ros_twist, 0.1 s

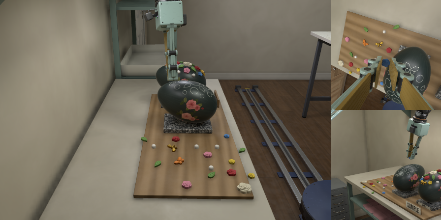R 980 250 1111, -7 31 -95, 18 -93 -31, 20. Base. Camera 965 1257 1446, 4 -90 -43, -100 -4 -1

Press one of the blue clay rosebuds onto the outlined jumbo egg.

twist: {linear: {x: -0.013, y: -0.234, z: 0.029}, angular: {x: 0.37, y: 0.10, z: 0.04}}
gripper: {position: 0.015}
cmd_vel: {linear: {x: 0.000, y: 0.000}, angular: {z: 0.00}}
